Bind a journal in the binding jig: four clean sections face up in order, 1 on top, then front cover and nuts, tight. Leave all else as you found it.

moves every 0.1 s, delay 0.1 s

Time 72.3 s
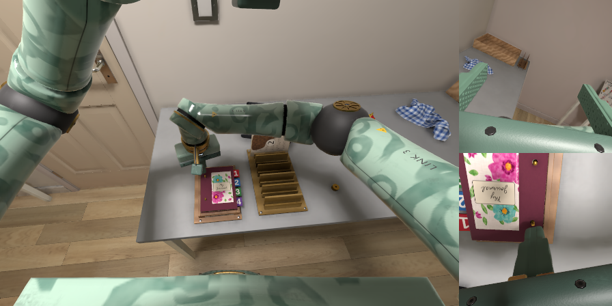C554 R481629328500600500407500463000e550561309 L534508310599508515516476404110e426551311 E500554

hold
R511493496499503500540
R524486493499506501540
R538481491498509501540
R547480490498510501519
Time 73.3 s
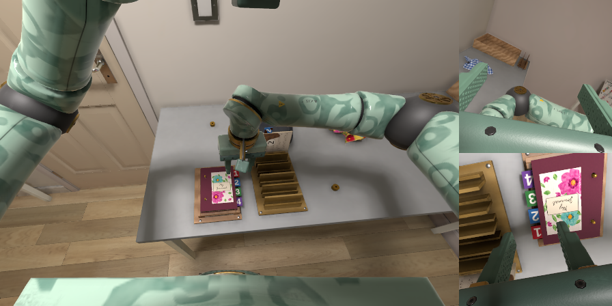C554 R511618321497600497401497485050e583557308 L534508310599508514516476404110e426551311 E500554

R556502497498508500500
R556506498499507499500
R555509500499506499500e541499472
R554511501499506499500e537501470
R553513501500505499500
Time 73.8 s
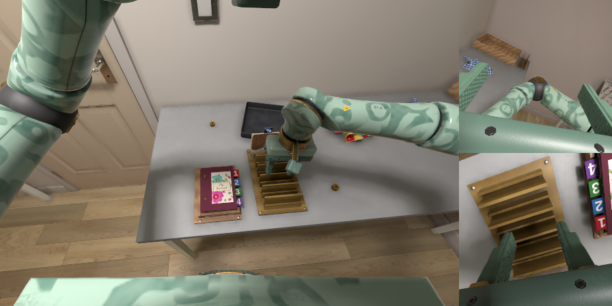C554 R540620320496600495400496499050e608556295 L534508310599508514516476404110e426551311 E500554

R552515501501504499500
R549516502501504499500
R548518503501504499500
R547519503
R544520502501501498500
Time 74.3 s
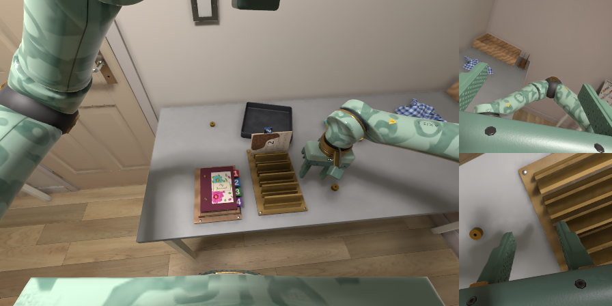C554 R567629321497600496400497507050e623556280 L534508310599508514516476404110e426551311 E500554

R542520502502501498500
R538520502502501498500
R535519502503500499500
R528516500
R519511500502499499500
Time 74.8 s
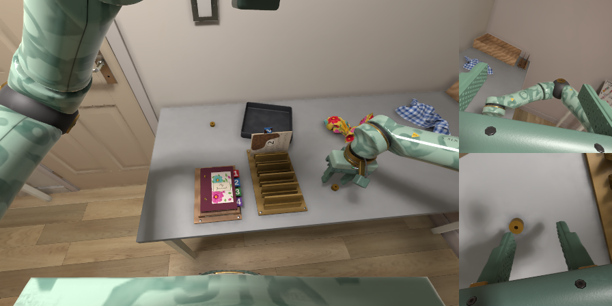C554 R588639322499600498400499508050e629556270 L534508310599508514516476404110e426551311 E500554

R509505500
hold
hold
hold
R500508500
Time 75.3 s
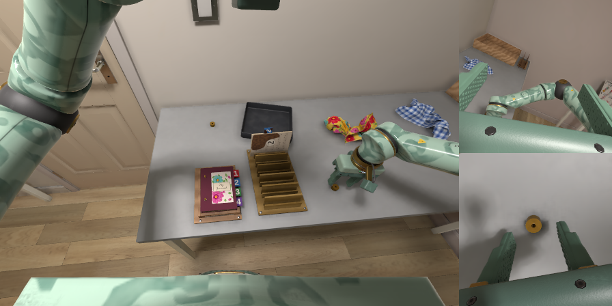C554 R593643322500600500400500507050e630556268 L534508310599508514516476404110e426551311 E500554

R501516500
R501518499
R501515500500500500482
R500511500
R500507500
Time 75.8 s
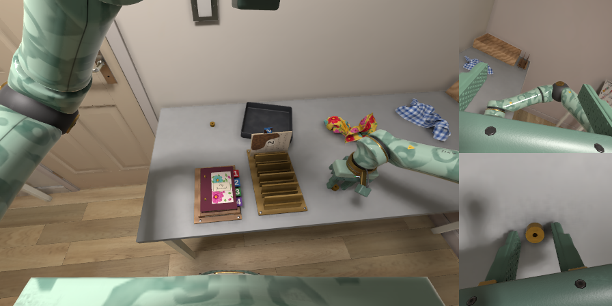C554 R594650322500600500400500507032e629559269 L534508310599508515516476404110e426551311 E500554

hold
hold
hold
R500500499500501500468
hold
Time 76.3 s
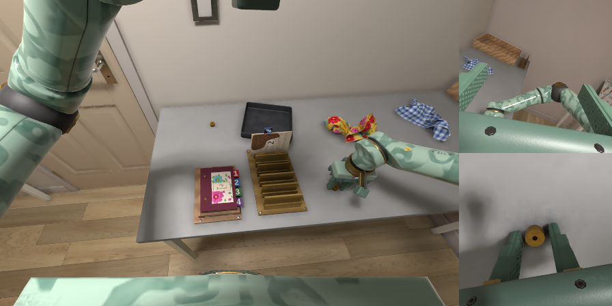C554 R594651322500600500400500507029e628560270 L534508310599508514516476404110e426551311 E500554

hold
hold
R497494500500498500500
R492483500500495500500
R490480500500494500500
R494488500
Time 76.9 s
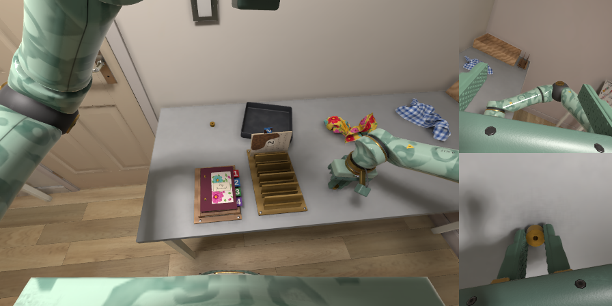C554 R592647322500600500400500503020e629559270 L534508310599508514516476404110e426551311 E500554

R498496500500499500500
R500499500
hold
R490492500500498500500
R473478500500495500500
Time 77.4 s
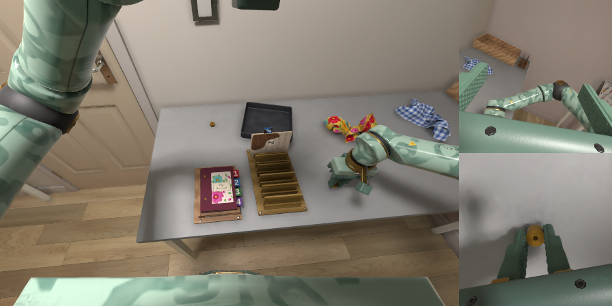C554 R591645322500600500400500501020e629558270 L534508310599508514516476404110e426551311 E500554

R458471501500493500500
R451473502500492500500
R446479502500492500500
R445483501499492500500
R444486501499492500500
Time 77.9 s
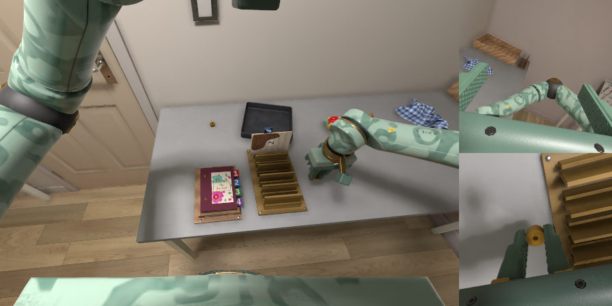C554 R567633324500600500401500489020e624557279 L534508310599508515516476404110e426551311 E500554

R443488502500491500500
R443490502500492500500
R443492502500492501500
R443493502500492501500
R442494501500492501500e454505525
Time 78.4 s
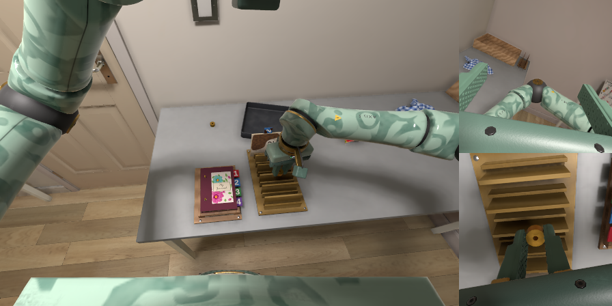C554 R538628325500600500403500474020e606558297 L534508310599508515516476404110e426551311 E500554

R442495501500492500500e451506522
R443497502500492500500
R442498502501492501500
R442499502501492501500
R442501501500492501500
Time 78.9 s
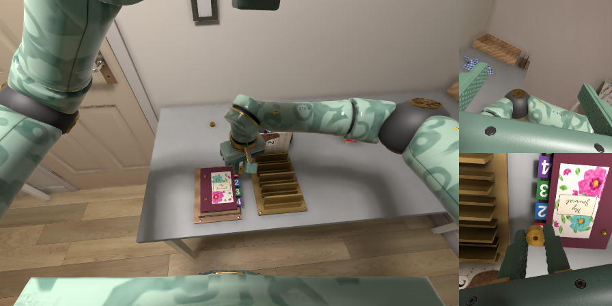C554 R507626326500600500408500460020e579560308 L534508310599508515516476404110e426551311 E500554

R442503501500492501500e444504503
R449505502500492501500e450503499
R462507501501492501500e461498498
R477505501501494501500e476496498
R490503501
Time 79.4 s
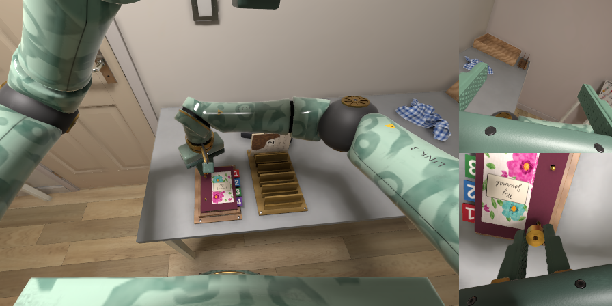C554 R482629327500600500415500447020e553559310 L534508310599508515516476404110e426551311 E500554

hold
hold
hold
hold
R501510503
R502519506
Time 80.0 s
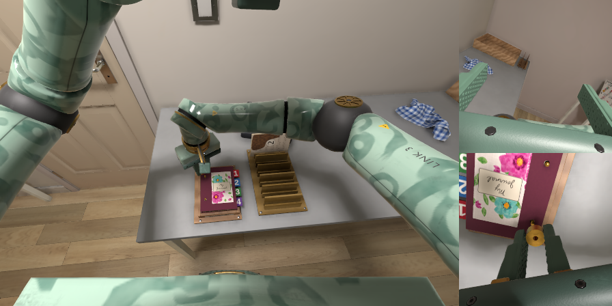C554 R481629328500600500415500447020e550559310 L534508310599508514516476404110e426551311 E500554

R501520504
R500515501
R500509500
R500505500
R501504500
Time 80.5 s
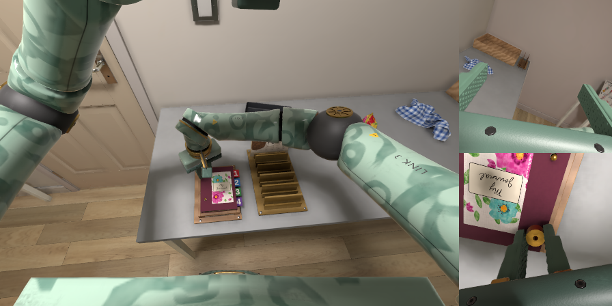C554 R481637329500600500416500446020e548564308 L534508310599508515516476404110e426551311 E500554

R501504499
R501505500
R501507500500503500500
R501507500499523499500
R501507500499544499500
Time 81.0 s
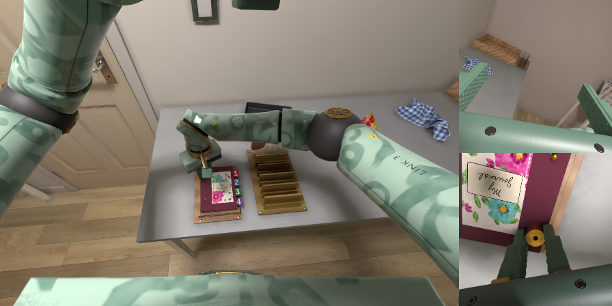C554 R481638330500600500415500447020e548564308 L534508310599508514516476404110e426551311 E500554

R501507499499555499500e502517494
R501507499500558499500e502519493
R501507499499559499500e501518493
R500507498499558499500e500511496
R500507498499558499500e500505498
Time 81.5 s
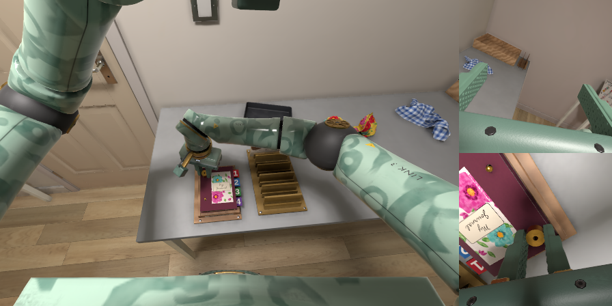C554 R481638330500600500407500536020e548570306 L534508310599508514516476404110e426551311 E500554

R499507498499559500500e500505498
R499507499499559500500e500504498
R500507499499558499500e500505497
R499507499499558499500e499505498
R499507499499559499500e499503499
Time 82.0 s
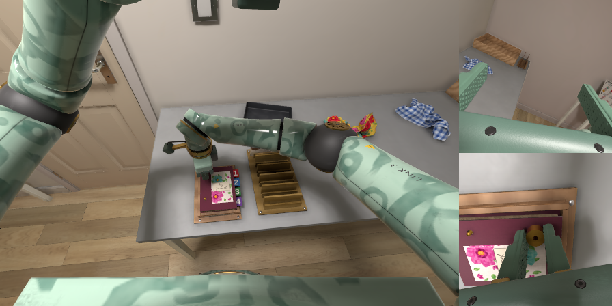C554 R481638330500600500483500599020e548570306 L534508310599508514516476404110e426551311 E500554

R499507500500558499500e499504498
R499507500500559499500e499505497
R499507500500559499500e499505498
R500505501499558499500e500502499
R500503501499558499500e500501499
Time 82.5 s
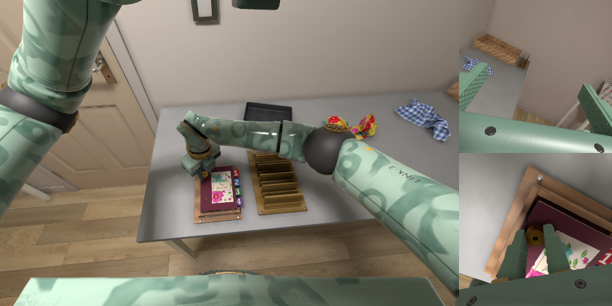C554 R481639329500600500577500564020e549571305 L534508310599508515516476404110e426551311 E500554

R500503501499558499500e499501499
R500503501499558499500e500501499
R500503500499558499500e499501499
R500503500499558498500e499501499
R500503501499558498500
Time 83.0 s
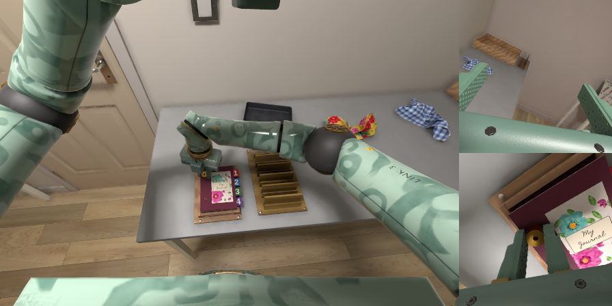C554 R481639329499600500594501466020e549571305 L534508310599508514516476404110e426551311 E500554

R500503501499558498500e498501499
R500503501499558499500e499498501
R501503501499558499500
R501503501499554499500
R501503501498536499500
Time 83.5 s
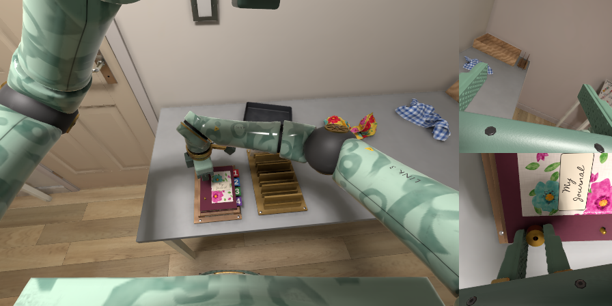C554 R481639329499600501519501402020e549572305 L534508310599508515516476404110e426551311 E500554

hold
hold
hold
R501503500499500500516
hold
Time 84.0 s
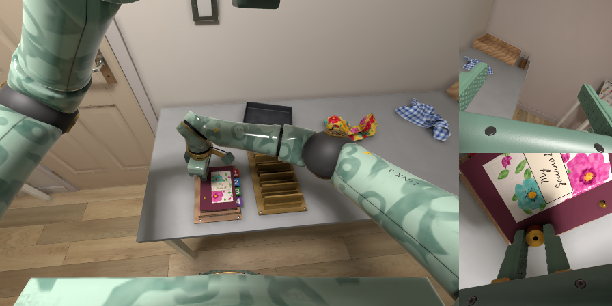C554 R481639329500600501487501401020e549573304 L534508310599508514516476404110e426551311 E500554

hold
hold
R500499499500488500500
R499499499501466500500
R499499500501449501500
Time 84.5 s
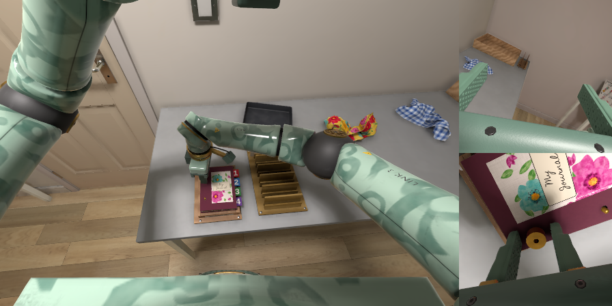C554 R481640329500600500500500400036e549573304 L534508310599508514516476404110e426551311 E500554

R500499500500444501500
R500499500500442501500
R500499499501442501500
R500499499501442501500
R500499499501443501500
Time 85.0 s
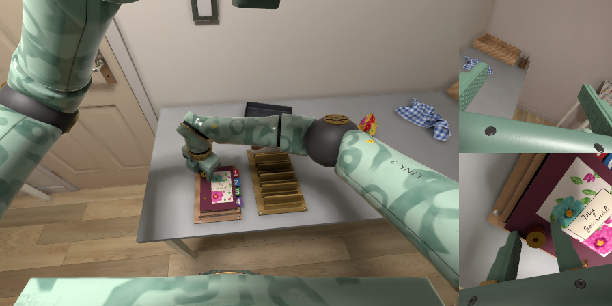C554 R481640329500600500585500448036e548567307 L534508310599508514516476404110e426551311 E500554

R499499499500443501500
R499499499500443501500
R500499499501442501500
R500499499501442501500
R500500500500443501500
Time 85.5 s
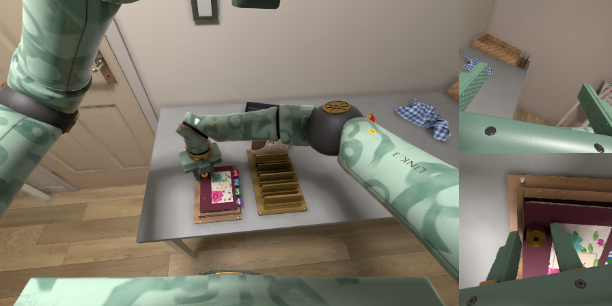C554 R481639329500600500588500547036e547561309 L534508310599508514516476404110e426551311 E500554

R499500500500443501500
R499499499501443501500
R500499498501442501500
R500499499500442501500
R500499500500443501500
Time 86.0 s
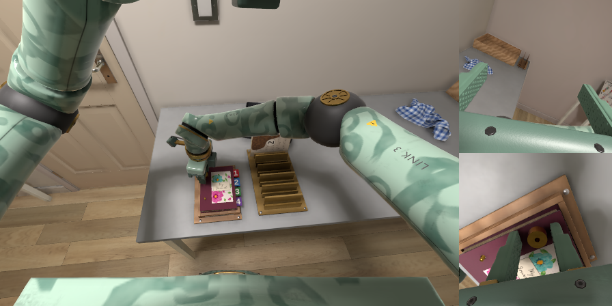C554 R481639329500600500504500600036e545556310 L534508310599508514516476404110e426551311 E500554

R500500500500443501500
R500500499501442501500
R500500499501443501500
R499499499500443501500
R500499500500443501500
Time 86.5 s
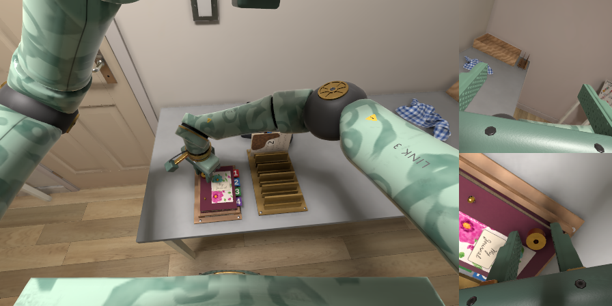C554 R481639329500600500416500554036e543552310 L534508310599508514516476404110e426551311 E500554

R500499500501443501500
R500499499501442501500
R499499499501443501500
R500500499500456500500
R500500500500477500500
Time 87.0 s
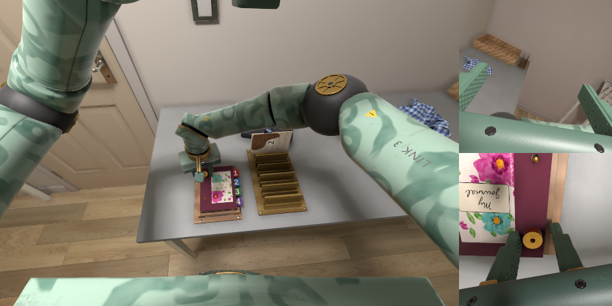C554 R481639329500600500410500456036e542549310 L534508310599508514516476404110e426551311 E500554

hold
hold
R500499499500500500464
hold
hold
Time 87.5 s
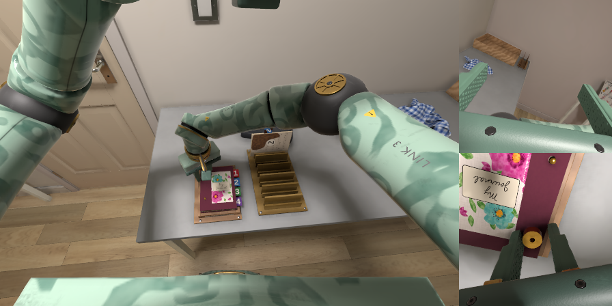C554 R481639329500600500416500446021e541549310 L534508310599508514516476404110e426551311 E500554

hold
R499500499500513500500
R499500499499535500500
R499500499499551499500
R499500499499558499500
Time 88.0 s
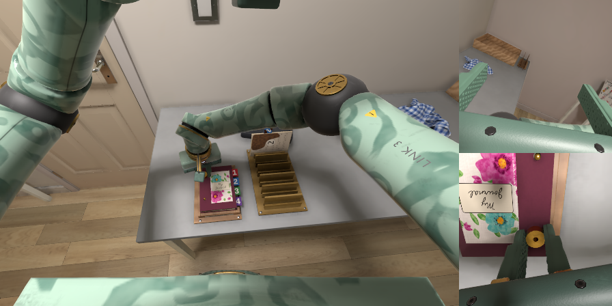C554 R481639329500600500403500474020e542549310 L534508310599508514516476404110e426551311 E500554

R499500499499559499500e505508499
R499500499499558500500
R499500499499558500500
R499500499499558499500
R499500499499558499500
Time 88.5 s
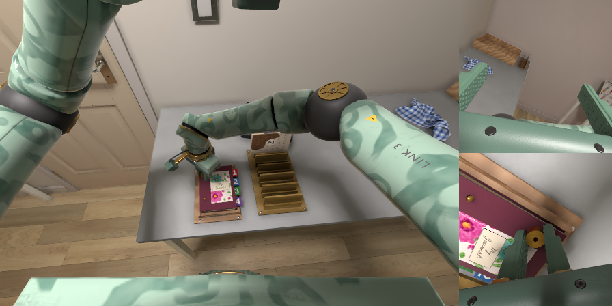C554 R481639329500600501429499571020e544552310 L534508310599508514516476404110e426551311 E500554

R500500499498558499500
R500500499498557500500
R500501498498557499500
R500501498498558499500e503511498
R500501498498557499500
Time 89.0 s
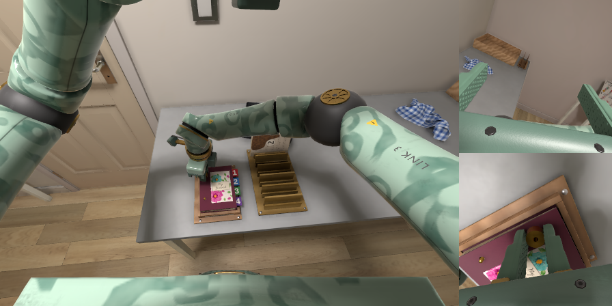C554 R481639329500600501525499597020e545555310 L534508310599508514516476404110e426551311 E500554

R500501498498558499500
R500501498498557499500
R500501498498557500500
R500500498498557500500
R500500499498558500500
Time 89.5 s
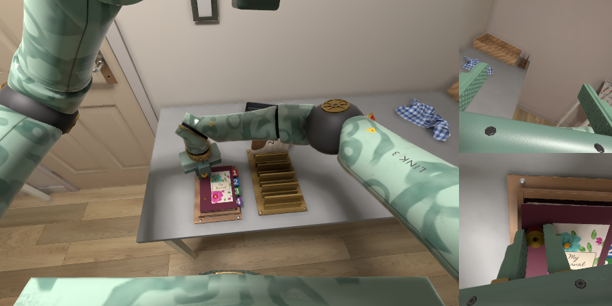C554 R481640329500600501596499527020e546560309 L534508310599508514516476404110e426551311 E500554

R500500499498558500500e503515496
R500500499499557500500
R500500499499558499500
R500500499498557499500
R500500499498558499500
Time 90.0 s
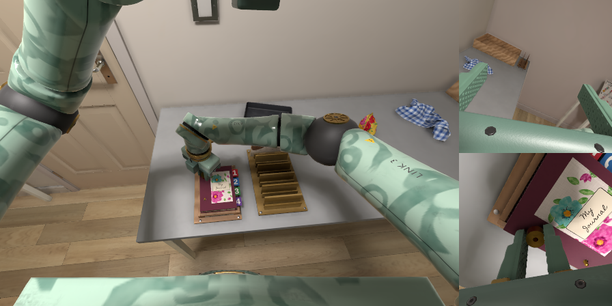C554 R481640329500600501572500431020e548566307 L534508310599508514516476404110e426551311 E500554

R500501499499558499500
R500501499499557499500
R500501499498545499500
R500501499498523500500
R500501499499506500500
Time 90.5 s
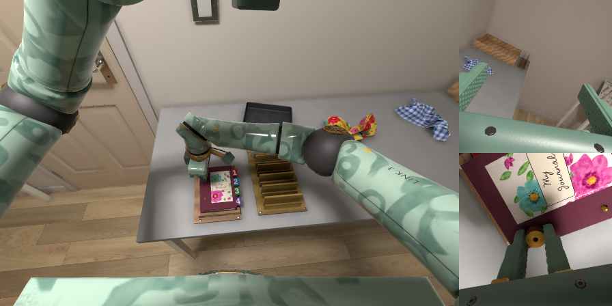C554 R481640329500600501489501401020e548572305 L534508310599508514516476404110e426551311 E500554

hold
hold
R500501499499500500516
hold
hold
R500499500499499500500
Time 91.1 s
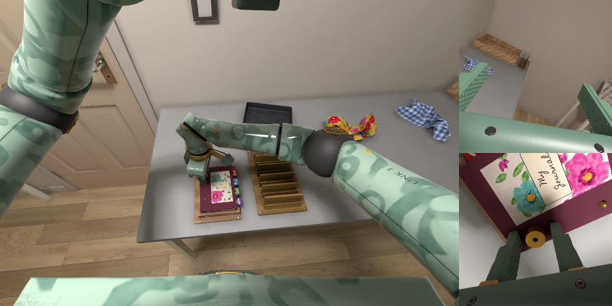C554 R481640329500600501486501401036e548572304 L534508310599508514516476404110e426551311 E500554

R500499500500487500500
R500499499500465501500
R500500499500449501500
R500499500501443501500
R500499500501443501500
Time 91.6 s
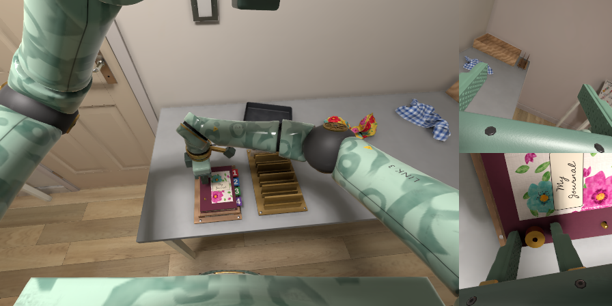C554 R481640329500600500529500404036e548570306 L534508310599508514516476404110e426551311 E500554

R500499499501442501500
R500499499500442501500
R499499499500442501500
R499499500501443501500
R499499499501443501500
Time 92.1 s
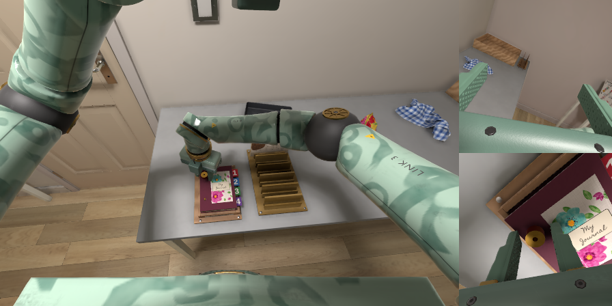C554 R481640329500600500597500476036e547563308 L534508310599508514516476404110e426551311 E500554

R500499499501442501500
R500500500500443501500
R500500500500443501500
R500499500501442501500
R500499499501442501500
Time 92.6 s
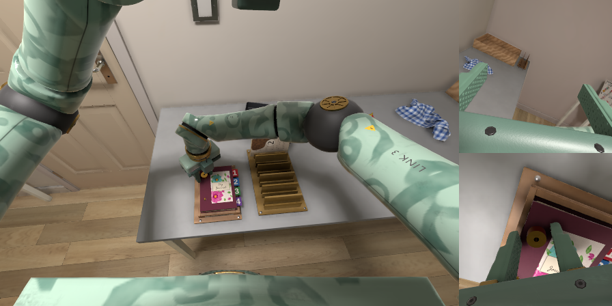C554 R481640329500600500570500571036e545558309 L534508310599508514516476404110e426551311 E500554

R500499499500442501500
R500499499500443501500
R500500499500442501500
R500499500501443501500
R500499500501442501500
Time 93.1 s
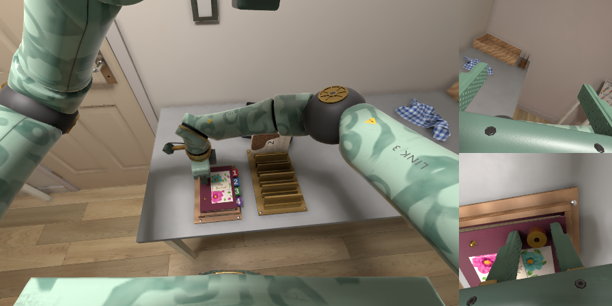C554 R481640329500600500473500596036e544554310 L534508310599508514516476404110e426551311 E500554

R500499499500443501500
R500500500500443501500
R499500500501443501500
R500500499501442501500
R500499499501442501500
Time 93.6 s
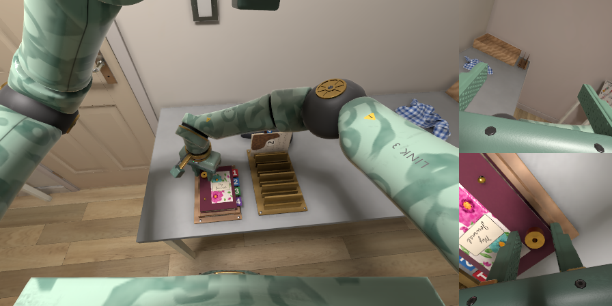C554 R481640329500600500403500526036e542551310 L534508310599508514516476404110e426551311 E500554

R500499500500442501500
R500499500500455500500
R500499499500477500500
R500500499
hold
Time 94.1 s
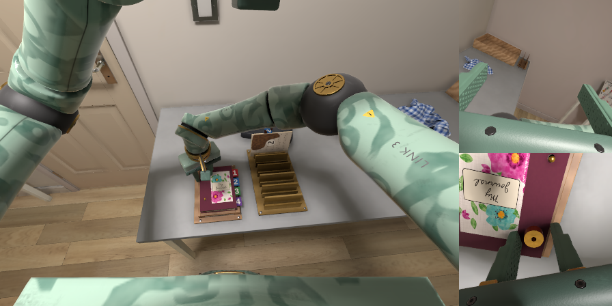C554 R481640329500600500415500447036e541549310 L534508310599508514516476404110e426551311 E500554

R500500500500500500464
hold
hold
hold
R499499498500513500500
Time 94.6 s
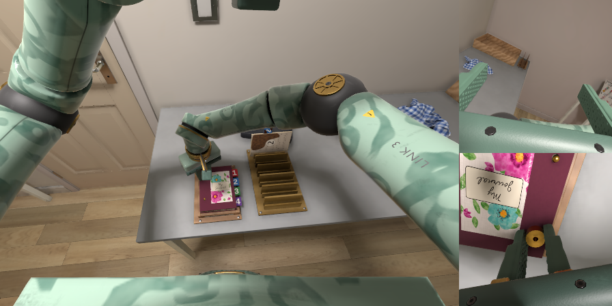C554 R481640329500600500416500446020e541549310 L534509310599508514516476404110e426551311 E500554

R499499498500535500500e503505501
R499500498499551499500
R499500498499557499500
R499500498499558500500
R499500498499558500500
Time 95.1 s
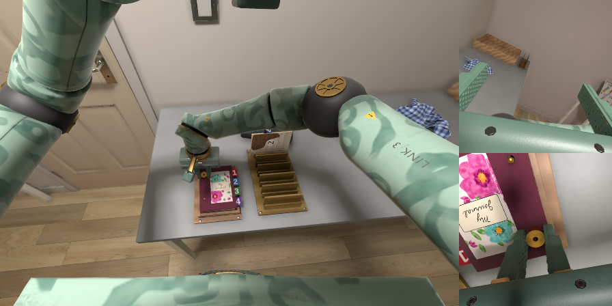C554 R481640329500600500400500505020e542550310 L534508310599508514516476404110e426551311 E500554

R499500498498558499500
R499500498498559499500
R499500498499559499500e504510499
R499500499499558499500
R499500499498559500500
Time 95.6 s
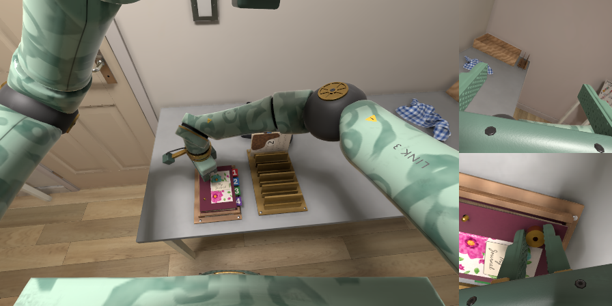C554 R481640329500600501454499589020e544553310 L534508310599508514516476404110e426551311 E500554

R500500499498558500500
R500500498498558500500
R499501498498559499500
R499501498498558499500
R499500498498558499500
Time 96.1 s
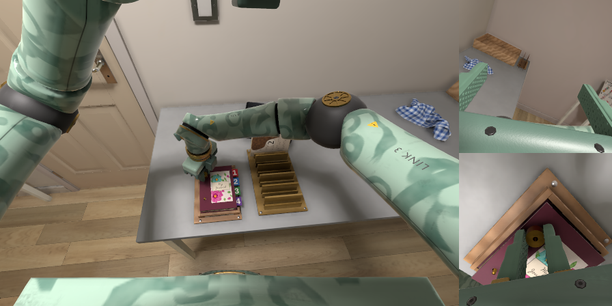C554 R481639329500600501554499584020e546557309 L534508310599508514516476404110e426551311 E500554

R499501499498557499500
R500501499498558500500
R500501499499557500500e505514496
R500501499499558500500
R500500499499558500500
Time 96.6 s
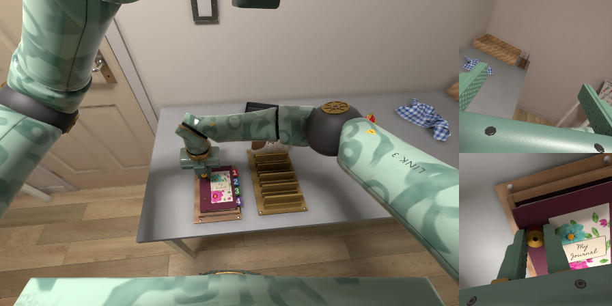C554 R481640329501600501600499496020e547562308 L534508310599508514516476404110e426551311 E500554

R500500499499558500500
R500500499498558500500
R500500499498557500500
R500500499498557499500
R500500499498557499500
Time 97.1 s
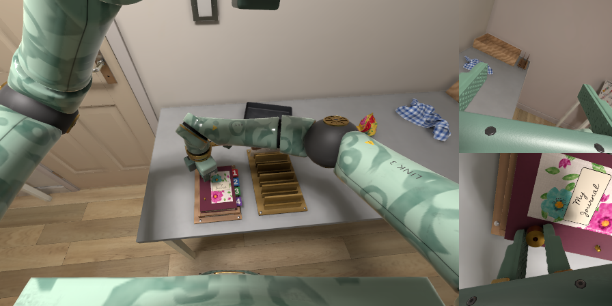C554 R481640329500600501547501412020e548568306 L534508310599508514516476404110e426551311 E500554

R501500499499545499500
R501501499499523500500
hold
hold
hold
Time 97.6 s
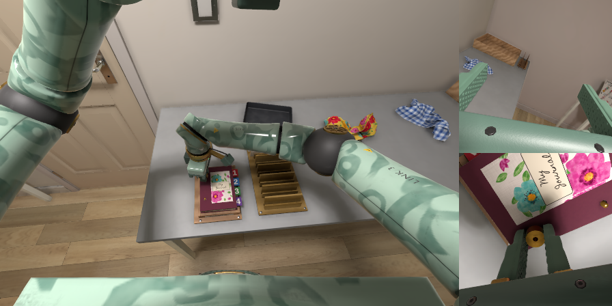C554 R481640329500600501487501401020e549572305 L534508310599508514516476404110e426551311 E500554

R500500499499500500516
hold
hold
R500500500499499500500
R500500500499487500500
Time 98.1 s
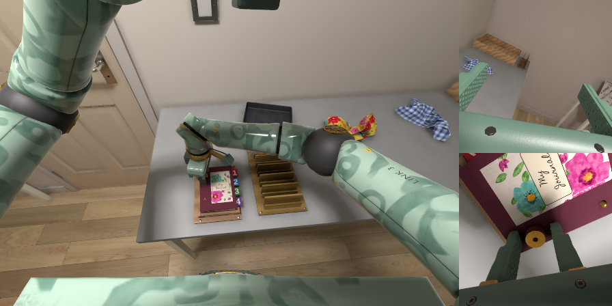C554 R481640329500600500487500401036e548572305 L534508310599508514516476404110e426551311 E500554

R500499500500465500500
R500499499501449501500
R500499499501444501500
R500499499500442501500
R499499500500442501500
